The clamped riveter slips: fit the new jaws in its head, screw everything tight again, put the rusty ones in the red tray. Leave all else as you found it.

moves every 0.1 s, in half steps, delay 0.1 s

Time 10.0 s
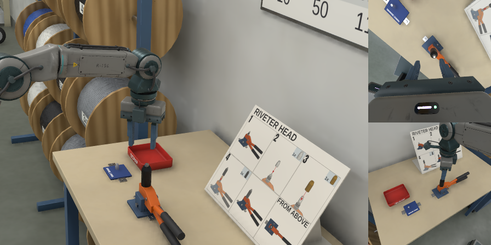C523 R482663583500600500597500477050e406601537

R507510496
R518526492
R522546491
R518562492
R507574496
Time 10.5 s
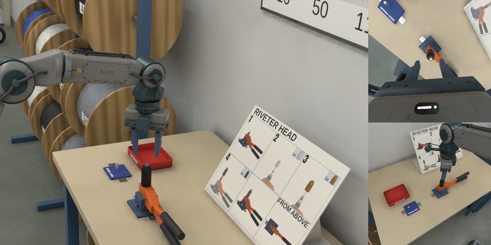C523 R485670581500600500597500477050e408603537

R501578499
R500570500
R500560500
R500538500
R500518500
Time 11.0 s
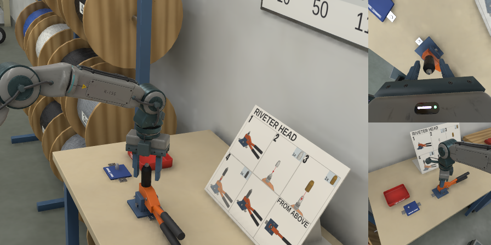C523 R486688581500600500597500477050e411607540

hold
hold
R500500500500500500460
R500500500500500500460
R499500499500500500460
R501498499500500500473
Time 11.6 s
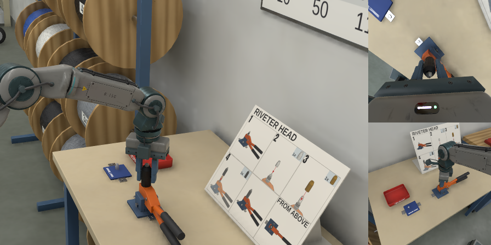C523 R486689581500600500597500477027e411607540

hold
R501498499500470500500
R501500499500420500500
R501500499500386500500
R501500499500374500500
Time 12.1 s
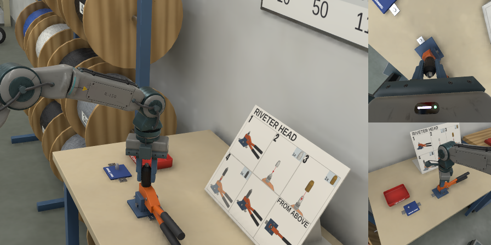C523 R486689581500600500600500501027e412607539

R501500499500372500500
R503500500500374500500
R503500500500374500500
R504500498500374500500
R504500498500374500500
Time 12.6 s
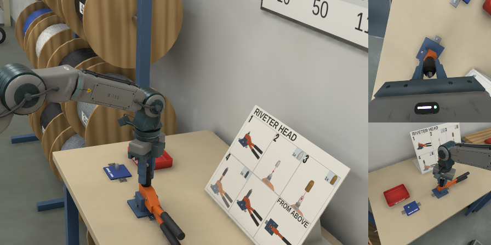C523 R485689581500600500543500590027e416607533

R503500500500374500500
R503500500500374500500e520506473
R503500500500374500500
R503500500500374500500
R504500501500374500500
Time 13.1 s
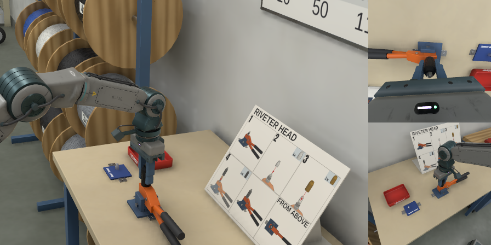C523 R485689581500600500437500578027e420608527

R503500500500374500500
R503500500500374500500
R503500500501374501500
R501500501501374501500
R501500501500374500500
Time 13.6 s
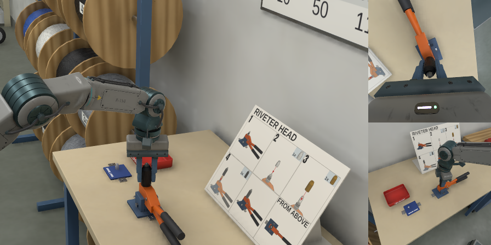C523 R486689581500600500403500478027e424609522

R501500501500374500500e522516477
R501500501500374500500
R500500500499376501500
R500500500499406501500
R500500500499454501500
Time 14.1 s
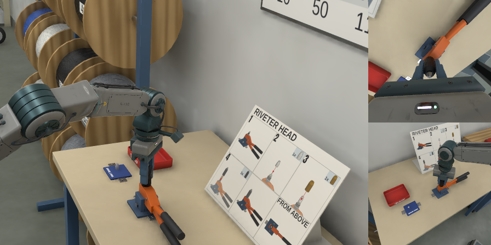C523 R486688581501600500477500403027e429613516

hold
hold
R500500500499500501510
hold
hold
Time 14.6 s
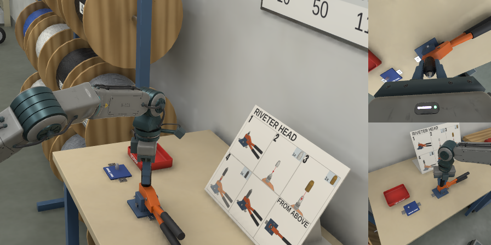C523 R486688581500600500498500400035e430614516

R500500500500500500500
R499500499500510500500
R499500499500550500500
R500500500500590500500
R500500500500612500500
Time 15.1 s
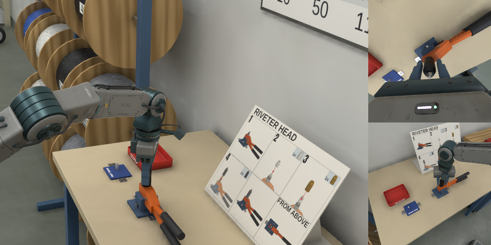C523 R486689581500600500484500401037e429613516

R500500500500616500500
R500498500500616500500
R500498500500614500500
R500500500500614500500e488492516
R500500500499616499500
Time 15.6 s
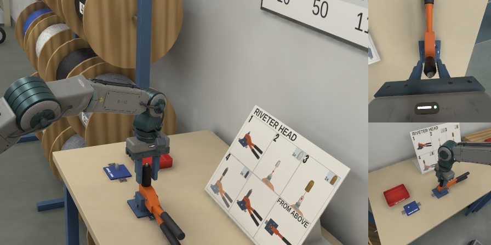C523 R486689581500600500408500461037e425610521

R500500500499616499500
R500498500500614500500
R500500500500614500500
R500500500500616500500
R499500501500616500500
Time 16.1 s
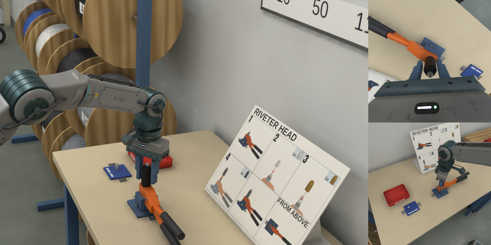C523 R486689581500600500419500559037e421608526

R500498500500614500500
R500500500500614500500
R500500500500614500500e489498514
R500500500500616500500
R501498499500616500500
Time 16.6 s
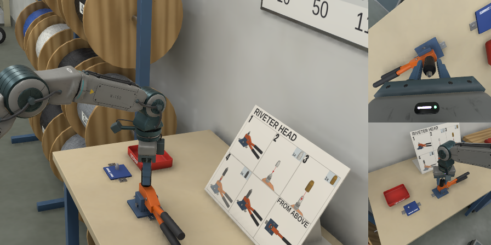C523 R486689581500600500509500600037e417607531

R500500500500616500500
R500500500500614500500
R500500500500614500500
R500500500500614500500
R500500500499616499500
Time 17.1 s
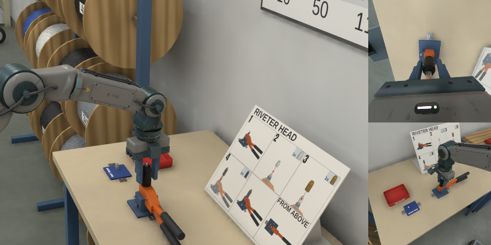C523 R486689581500600500590500543037e413607536

R500500500499606499500
R500500500500564500500
R500500500500524500500
hold
hold
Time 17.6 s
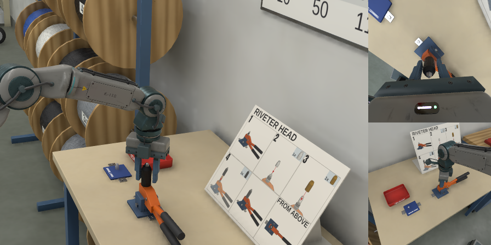C523 R486689581500600500597500475037e411608540

R499500499500498500463
hold
R500498500
hold
R501498499500490500500
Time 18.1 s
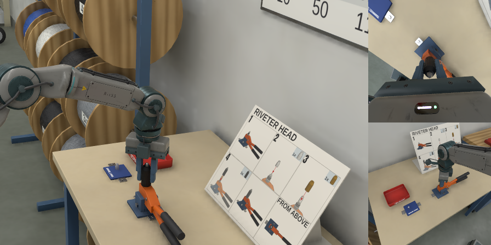C523 R486689581500600500597500475027e411608541

R501498499500446500500
R501498499500400500500
R501498499500378500500
R501498499500376500500
R503500500501374501500e522500471
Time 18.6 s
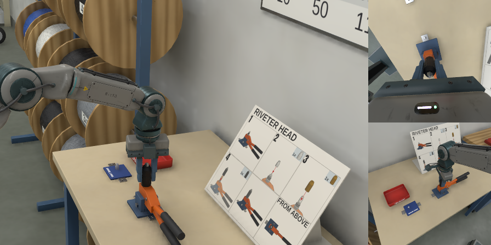C523 R485689581500600500595500532027e412607538

R503500500501374501500
R503500500500374500500
R503500500500374500500
R503500500500374500500
R503500500500374500500
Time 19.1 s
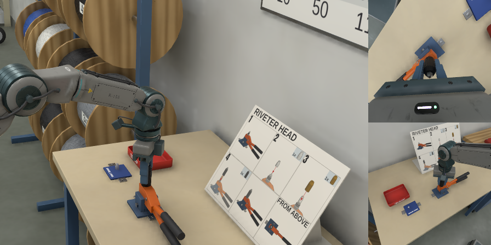C523 R485689581500600500512500599027e417607531

R503500500500374500500
R503500500500374500500
R503500500500374500500
R503500500499374501500e523512475
R503500500499374501500
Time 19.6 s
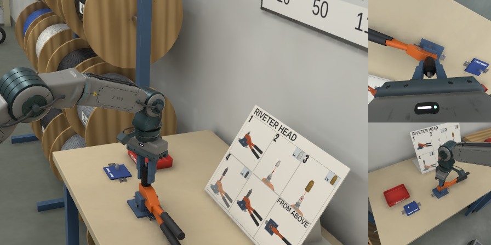C523 R485688581500600500416500554027e421607526

R503500500500376500500
R503500500500376500500
R501500501501374501500
R501500501501374501500
R501500501501374501500
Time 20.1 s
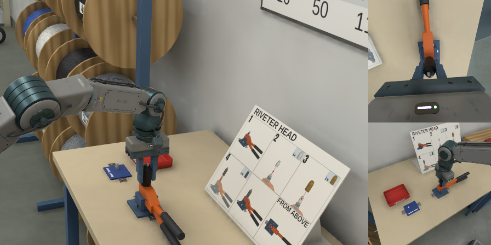C523 R486688581500600500414500449027e426610520

R500500500500374500500
R500500500500386500500
R500500500500430500500
R500500500500472500500
hold
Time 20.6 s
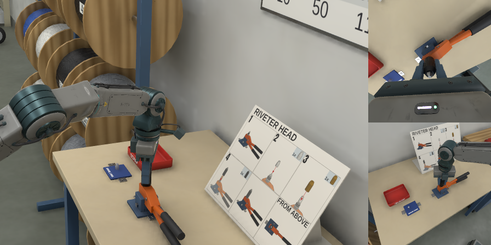C523 R486688581500600500494500400027e429613516

hold
R500500500500502500510
hold
hold
R500500500
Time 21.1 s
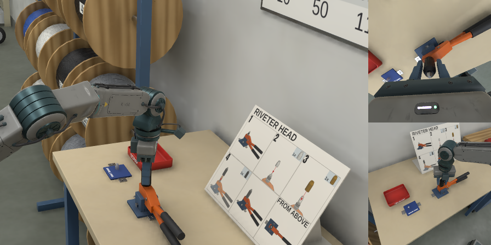C523 R486688581500600500496500400037e429613516

R500500500500510500500e504506498
R500500500500554500500
R500500500500598500500
R499498501500620500500
R499500501500624500500
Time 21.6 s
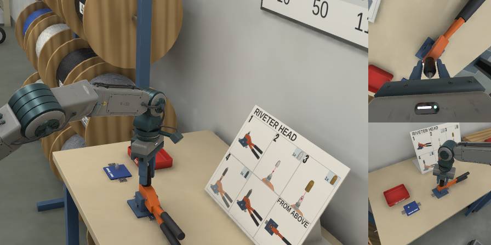C523 R486688581500600500451500413037e428613517

R501500499500626500500
R500500500500626500500
R500498500500626500500
R500498500500626500500
R500500500500624500500
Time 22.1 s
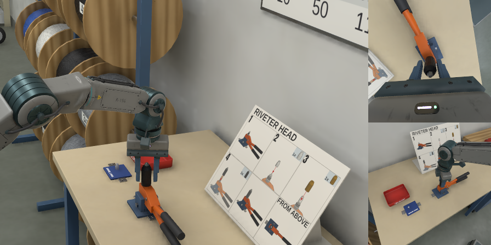C523 R486688581500600500400500506037e424609523

R499500501500624500500
R499500501500626500500e488496519
R500500500500626500500
R501500499500624500500
R500500500500624500500
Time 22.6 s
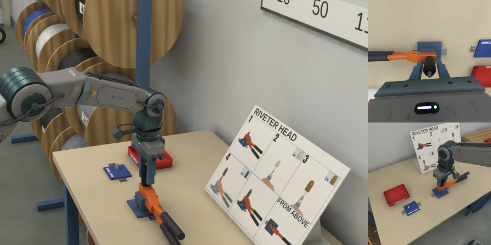C523 R486688581500600500462500592037e419607528

R499500501500626500500
R500500500500626500500
R500498500500624500500
R500500500500624500500
R500500500500624500500
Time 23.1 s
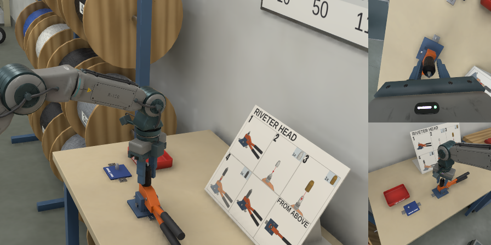C523 R486688581500600500566500575037e415607534

R500500500500626500500
R500500500500626500500
R499500501500614500500
R500500500500570500500
R500500500500526500500
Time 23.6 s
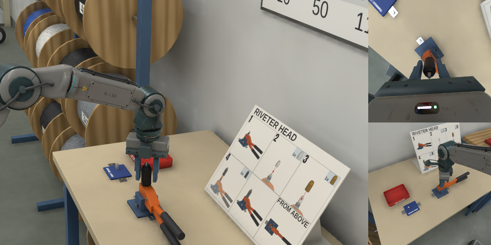C523 R486689581500600500598500479037e411608540

hold
hold
R500500500500500500463
hold
hold
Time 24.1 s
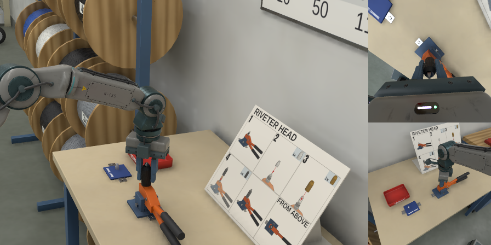C523 R486689581500600500597500475027e411608541

hold
R500500500500488500500e504496493
R500500500500444500500
R500500500500400500500
R501500499500380500500
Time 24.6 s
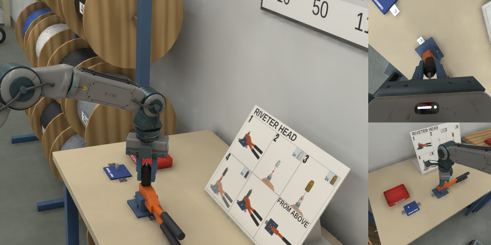C523 R486689581500600500600500500027e411607539

R501500499500376500500
R501500499500374500500
R503500500500374500500
R503500500500376500500
R503500500500376500500
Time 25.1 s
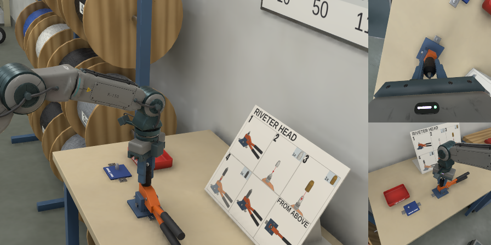C523 R485688581500600500544500590027e415607534

R504500501500374500500
R504500501500374500500e522506471
R504500501500374500500
R503500503500374500500
R503500503500374500500
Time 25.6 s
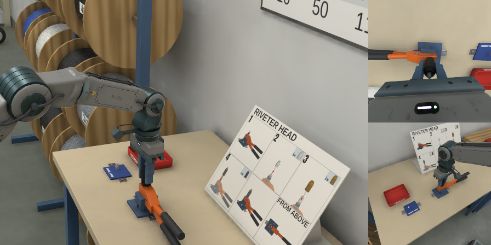C523 R485688580500600500439500579027e420607527

R503500503500376500500
R503500503500376500500
R502500504500374500500
R502500504500374500500
R502500504499374501500
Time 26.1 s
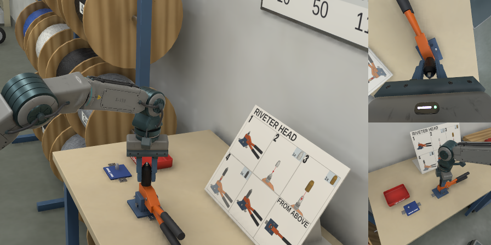C523 R486688580500600500402500480027e424609522

R499500504499374501500
R499500504500374503500
R499500504500374503500e521522478
R497500503499386501500
R497500503499430501500
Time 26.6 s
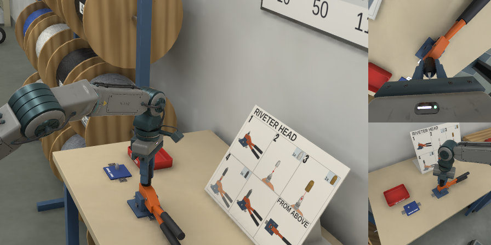C523 R486688581501600500475500403027e428612517

R497500503499474501500
hold
hold
R500500500500500500500
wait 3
R499500501500500500510
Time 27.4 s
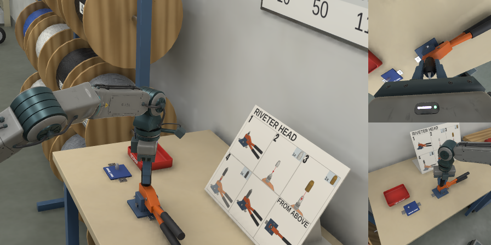C523 R486688581501600500496500400027e430614516

hold
hold
hold
R500500500500506500500
R500500500500546500500
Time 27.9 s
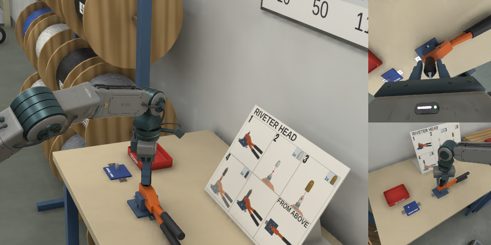C523 R486688581501600500496500400037e430614516

R497498500500592500500
R497498500500618500500
R497500500500624500500
R500500500500626500500
R500500500500626500500
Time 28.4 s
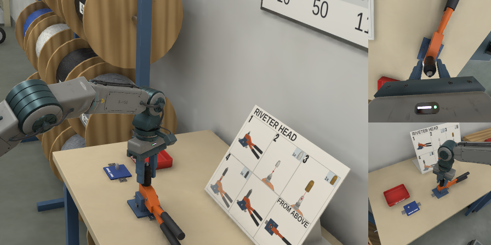C523 R486688581500600500428500430037e426611519

R500498500500624500500
R500500500500624500500
R500500500500626500500e488494516
R500500500500626500500
R501500499500624500500
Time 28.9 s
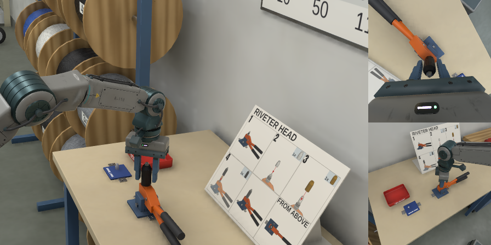C523 R486688581500600500406500534037e422608524

R500500500500624500500
R499500501500626500500
R500500500500626500500
R500500500500624500500
R500498500500624500500
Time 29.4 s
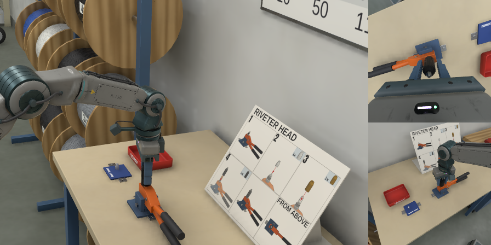C523 R486688581500600500490500599037e418607530

R500498500500624500500
R500500500500626500500
R500500500500626500500
R500500500500624500500
R500500500499624499500
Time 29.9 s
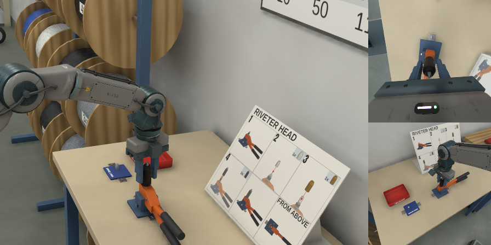C523 R486688581500600500585500553037e413607536

R500500500499620499500e489502517
R500500500500580500500
R501500499500534500500
hold
hold
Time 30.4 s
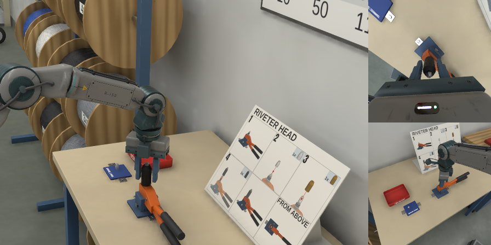C523 R486688581500600500597500475037e411607540

R499500499500498500463
hold
R500500500
hold
R500500500500494500500
R500500500500456500500
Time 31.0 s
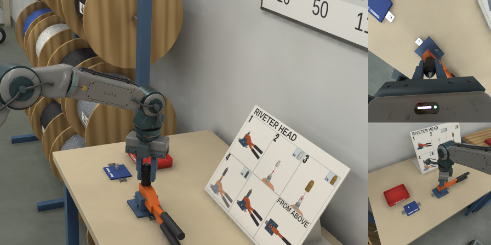C523 R486688581500600500597500475026e411607540

R500500500500410500500
R500500500500382500500
R500500500500374500500
R501500499501374501500
R503500500501374501500
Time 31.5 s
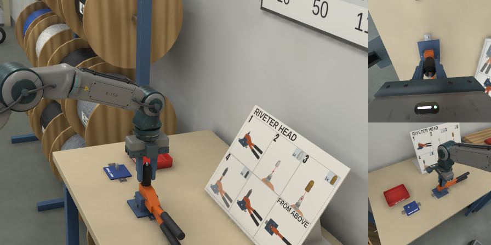C523 R485688581500600500587500549026e413607536

R503500500500376500500
R503500500500376500500
R503500500500374500500
R501500501500374500500
R503500503500376500500
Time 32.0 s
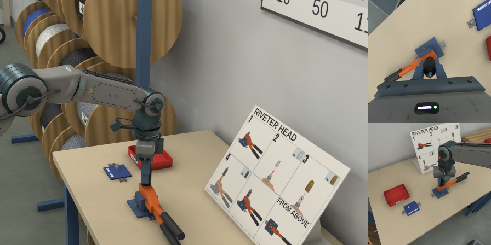C523 R485688581500600500494500600026e417606530

R503500503499376501500
R503500503499374501500
R503500503500374500500e523512475
R503500503500374500500
R503500503500374500500
